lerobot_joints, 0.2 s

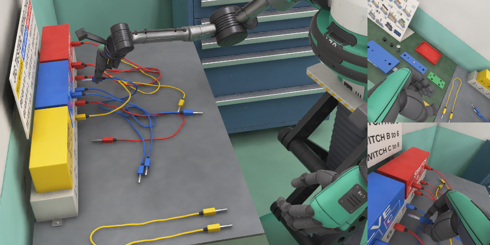R joints 31 36 -12 85 -4 -98 112, 542 -491 117, 36 -11 -93, -29 -96 0, 3, tips 15 34 124, 16 57 126, 7 45 63, -10 42 56, -22 42 51. L joints 53 112 -52 127 119 -35 63, 422 304 318, 14 -81 -57, -81 -42 40, 25, tips 15 -26 124, 21 -67 126, 4 -67 125, -12 -68 122, -27 -69 109. Torso joints 271. Base. Camera 804 769 939, -30 -72 -62, -91 41 -3
{"right_j1.pos": 30.5, "right_j2.pos": 35.8, "right_j3.pos": -12.0, "right_j4.pos": 85.2, "right_j5.pos": -4.3, "right_j6.pos": -98.4, "right_j7.pos": 112.2, "right_grip.pos": 3, "right_thumb_x.pos": 15.1, "right_thumb_y.pos": 33.5, "right_thumb_z.pos": 124.2, "right_index_x.pos": 15.9, "right_index_y.pos": 56.8, "right_index_z.pos": 125.5, "right_middle_x.pos": 6.8, "right_middle_y.pos": 45.4, "right_middle_z.pos": 62.6, "right_ring_x.pos": -9.8, "right_ring_y.pos": 42.1, "right_ring_z.pos": 55.9, "right_little_x.pos": -21.9, "right_little_y.pos": 41.8, "right_little_z.pos": 50.7, "left_j1.pos": 53.1, "left_j2.pos": 112.2, "left_j3.pos": -52.0, "left_j4.pos": 126.8, "left_j5.pos": 118.7, "left_j6.pos": -35.5, "left_j7.pos": 63.3, "left_grip.pos": 26, "left_thumb_x.pos": 15.3, "left_thumb_y.pos": -26.4, "left_thumb_z.pos": 124.3, "left_index_x.pos": 21.0, "left_index_y.pos": -66.5, "left_index_z.pos": 125.6, "left_middle_x.pos": 4.1, "left_middle_y.pos": -66.9, "left_middle_z.pos": 125.4, "left_ring_x.pos": -12.4, "left_ring_y.pos": -67.6, "left_ring_z.pos": 121.6, "left_little_x.pos": -27.4, "left_little_y.pos": -69.4, "left_little_z.pos": 109.4, "t1.pos": 270.9, "forward.pos": 0.0, "left.pos": 0.0, "turn_left.pos": 0.0}

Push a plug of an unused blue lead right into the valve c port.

{"right_j1.pos": 31.0, "right_j2.pos": 35.7, "right_j3.pos": -12.1, "right_j4.pos": 84.6, "right_j5.pos": -4.3, "right_j6.pos": -98.2, "right_j7.pos": 112.1, "right_grip.pos": 0, "right_thumb_x.pos": 17.1, "right_thumb_y.pos": 50.6, "right_thumb_z.pos": 118.6, "right_index_x.pos": 18.8, "right_index_y.pos": 39.9, "right_index_z.pos": 118.6, "right_middle_x.pos": 6.7, "right_middle_y.pos": 45.4, "right_middle_z.pos": 62.5, "right_ring_x.pos": -9.9, "right_ring_y.pos": 42.4, "right_ring_z.pos": 55.9, "right_little_x.pos": -21.3, "right_little_y.pos": 41.0, "right_little_z.pos": 51.1, "left_j1.pos": 53.1, "left_j2.pos": 112.2, "left_j3.pos": -52.0, "left_j4.pos": 126.8, "left_j5.pos": 118.7, "left_j6.pos": -35.5, "left_j7.pos": 63.3, "left_grip.pos": 27, "left_thumb_x.pos": 15.3, "left_thumb_y.pos": -26.5, "left_thumb_z.pos": 124.4, "left_index_x.pos": 20.9, "left_index_y.pos": -66.5, "left_index_z.pos": 125.6, "left_middle_x.pos": 4.1, "left_middle_y.pos": -67.3, "left_middle_z.pos": 125.4, "left_ring_x.pos": -12.4, "left_ring_y.pos": -67.5, "left_ring_z.pos": 121.7, "left_little_x.pos": -27.3, "left_little_y.pos": -69.8, "left_little_z.pos": 109.4, "t1.pos": 270.9, "forward.pos": 0.1, "left.pos": 0.0, "turn_left.pos": 0.0}
